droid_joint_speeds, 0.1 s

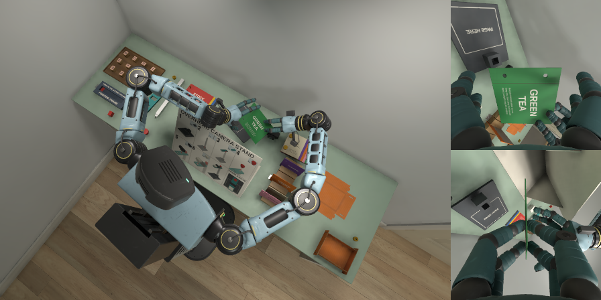R joints 92 31 -90 59 -36 89 61, 525 -74 1001, -36 72 -59, -69 23 69, 0, tips 19 -6 130, 19 7 131, -19 7 131, -19 -6 131. L joints 102 40 -96 124 -125 68 74, 507 36 989, 67 -25 -70, 66 -23 71, 112, tips 19 76 125, 19 -76 125, -19 -75 126, -19 75 125. Torso joints 629. Base. Camera 96 -219 2009, 22 20 -95, 64 -77 -2

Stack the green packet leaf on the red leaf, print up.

[0.00, -0.01, 0.00, -0.01, 0.00, 0.00, 0.00, 1.00, 0.000, 0.000, 0.000, 0.000, 0.000, 0.000, 0.000, 0.000, 0.000, 0.000, 0.000, 0.000, -0.01, -0.01, 0.01, 0.00, -0.01, 0.01, 0.01, 0.00, 0.000, 0.000, 0.000, 0.000, 0.000, 0.000, 0.000, 0.000, 0.000, 0.000, 0.000, 0.000, 0.000, 0.000, 0.000, 0.00]
